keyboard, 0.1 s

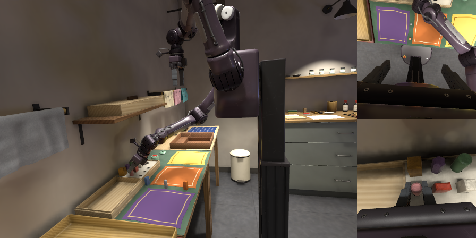R -302 450 1078, -62 77 17, 26 0 96, 22. L 2 -7 994, 0 100 0, 27 0 96, 110. Base. Camera 519, -1 17 99, 100 7 0

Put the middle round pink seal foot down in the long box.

R> f3 x22
